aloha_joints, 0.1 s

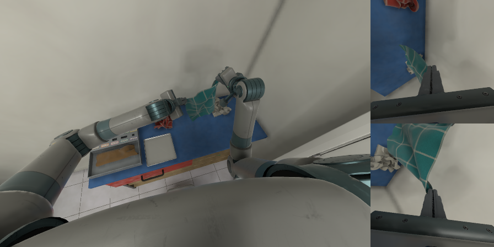R joints 15 6 6 138 8 -94 55, 617 -295 1168, 86 -1 -51, 42 57 70, 2. L joints 50 20 -76 115 14 -65 5, 605 -112 1059, 62 -53 -58, 77 27 58, 2. Torso joints 900. Base. Head -12 58. Camera 123 -15 1610, 51 -11 -85, -21 -98 0
[0.866, 0.346, -1.330, 1.999, 0.248, -1.126, 0.081, 0.02, 0.266, 0.103, 0.111, 2.414, 0.139, -1.644, 0.963, 0.01, 0.900, 0.000, 0.000, 0.000, -0.210, 1.014]

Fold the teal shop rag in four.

[0.933, 0.284, -1.371, 2.039, 0.231, -1.405, 0.062, 0.00, 0.261, 0.029, 0.161, 2.407, 0.109, -1.684, 1.057, 0.02, 0.900, 0.000, 0.000, 0.000, -0.210, 1.014]
